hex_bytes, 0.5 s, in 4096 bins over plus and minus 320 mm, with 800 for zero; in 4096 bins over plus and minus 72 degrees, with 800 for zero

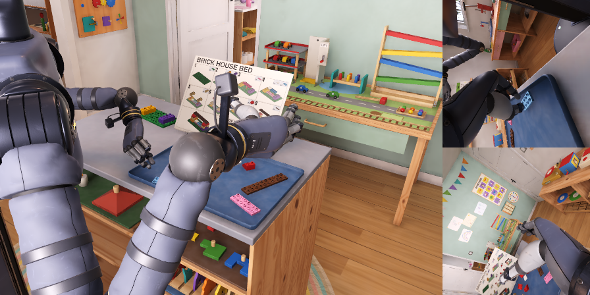R 77 248 623, 0 -3 100, 98 19 1, 96, tips 15 -12 123, 21 106 124, 4 106 125, -13 107 122, -28 104 102. L -211 584 981, 62 77 -16, 25 0 97, 1, tips 15 -35 124, 16 -58 125, 6 -44 74, -10 -40 66, -21 -39 59. Base. Camera 1421, 1 47 88, 100 -2 0

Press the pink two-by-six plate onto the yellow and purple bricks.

8008008008008008000008008008008008008008008008008008008008008008007AA7F47E4800800800FD7800800800800800800800800800800800800800800800800800800
